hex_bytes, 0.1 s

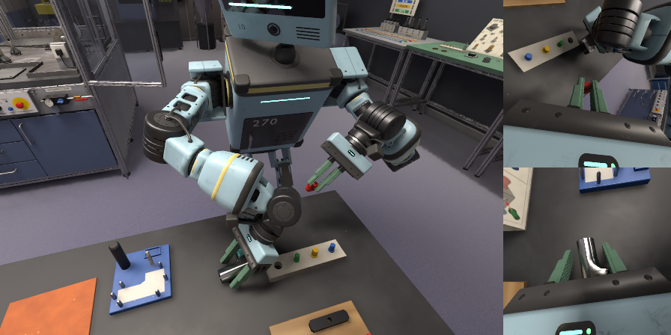R -46 540 297, -56 78 -26, -43 -1 90, 54. L 158 398 442, -68 67 -29, -72 -54 44, 12. Base. Camera 564, 0 62 79, 100 0 0

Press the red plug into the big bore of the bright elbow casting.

80080080080080080081B800800800800800800FFE800800800
